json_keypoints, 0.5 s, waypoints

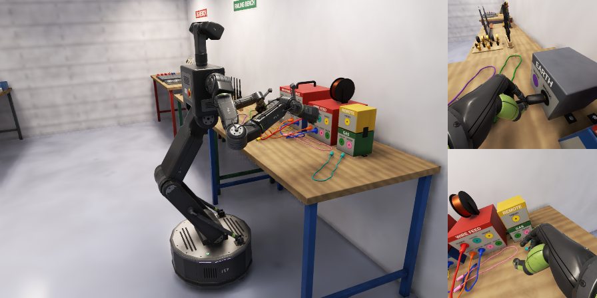R 457 -354 1023, 42 67 -61, 84 -54 -1, 18, tips 15 23 125, 15 70 126, 6 44 75, -10 40 67, -22 39 60. L 627 436 856, 56 2 -83, 2 -100 -2, 0, tips 15 -42 121, 17 -53 123, 6 -45 63, -10 -43 56, -22 -42 51. Base. Camera -472 -1698 1457, 31 89 -34, 94 -34 -5
{"right": {"points": [406.4, -433.8, 1096.7, 441.2, -343.2, 1023.5, 473.4, -364.0, 1023.1], "thumb": [15.3, 23.4, 124.6], "index": [15.1, 69.8, 125.7], "middle": [6.4, 43.6, 74.6], "ring": [-10.0, 40.1, 66.5], "little": [-21.6, 38.8, 59.9]}, "left": {"points": [559.0, 433.2, 954.7, 626.9, 426.1, 855.5, 626.4, 446.1, 855.8], "thumb": [15.0, -42.0, 121.5], "index": [16.8, -52.9, 122.7], "middle": [6.3, -45.5, 62.7], "ring": [-10.3, -42.6, 55.9], "little": [-21.8, -41.5, 51.0]}, "base": [0.0, 0.0, 0.000]}

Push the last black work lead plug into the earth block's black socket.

{"right": {"points": [406.4, -433.8, 1096.6, 441.1, -343.2, 1023.4, 473.6, -364.2, 1023.0], "thumb": [15.4, 23.1, 124.6], "index": [14.9, 70.1, 125.7], "middle": [6.1, 43.7, 74.2], "ring": [-10.3, 40.5, 66.1], "little": [-21.1, 38.9, 59.2]}, "left": {"points": [569.1, 430.3, 956.4, 638.1, 422.6, 858.0, 637.8, 442.6, 858.3], "thumb": [22.3, -81.5, 95.1], "index": [25.9, -13.3, 94.6], "middle": [6.3, -45.1, 63.2], "ring": [-10.6, -42.3, 56.0], "little": [-21.4, -41.5, 51.0]}}
